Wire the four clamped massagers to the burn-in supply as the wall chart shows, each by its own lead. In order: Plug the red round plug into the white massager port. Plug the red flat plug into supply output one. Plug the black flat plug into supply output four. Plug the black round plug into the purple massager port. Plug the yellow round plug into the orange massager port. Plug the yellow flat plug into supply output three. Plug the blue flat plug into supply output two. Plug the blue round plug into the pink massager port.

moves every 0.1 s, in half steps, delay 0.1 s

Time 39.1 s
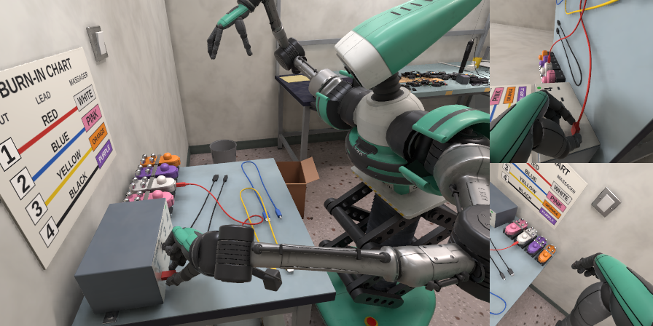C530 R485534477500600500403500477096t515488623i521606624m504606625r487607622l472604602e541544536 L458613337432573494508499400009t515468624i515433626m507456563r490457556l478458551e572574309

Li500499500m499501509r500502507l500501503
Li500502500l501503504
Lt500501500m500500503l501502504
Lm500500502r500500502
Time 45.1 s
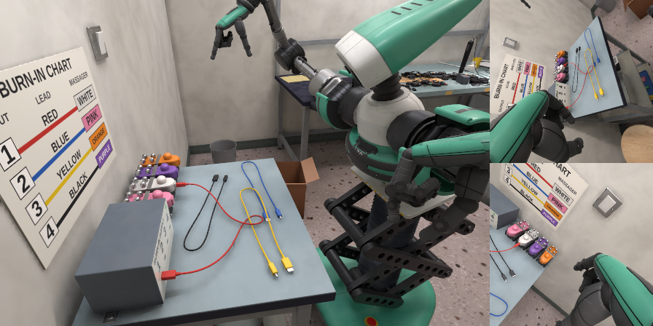C530 R485535476500600498403500475072t515488623i515606624m506544574r490540566l478539559e541545536 L547565314465591477555500417014t515473624i515432626m506456574r490459566l478461560e630580306

R491514481483492501500
R492516479479490502500
R491518474475488501500
R492520472471488500500e513524519
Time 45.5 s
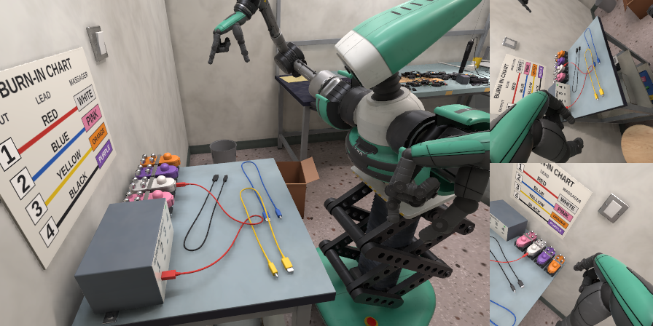C530 R483538472500599485405495469072t515488623i515606624m506544574r490540566l478539559e541549538 L547565314465591477555500417014t515473624i515432626m506456574r490459566l478461560e630580306

R493518469466488500500
R495516467460488501500
R495514467456490499500
R497508468452490498500
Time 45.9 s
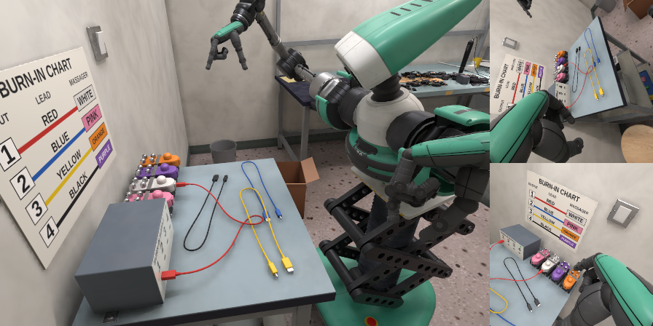C530 R481542463503591458408486463072t515488623i515606624m506544574r490540566l478539559e544557543 L547565314465591477555500417014t515473624i515432626m506456574r490459566l478461560e630580305

R499502470449492497500 L500500500
R499498475445494496500
R499492483439498494500
R498484491435502493500
